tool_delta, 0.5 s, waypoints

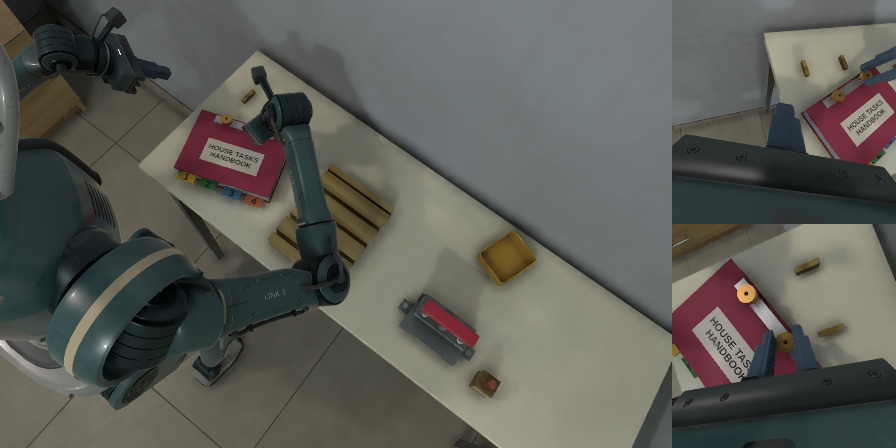R -110 885 534, -36 86 37, 71 -1 70, 22. L -309 828 616, 62 71 33, 47 -1 -88, 0. Base. Camera 1755, 6 94 33, 100 -6 0

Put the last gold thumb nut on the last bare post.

R498501503500498501478 L500499502499501501501 B500499500
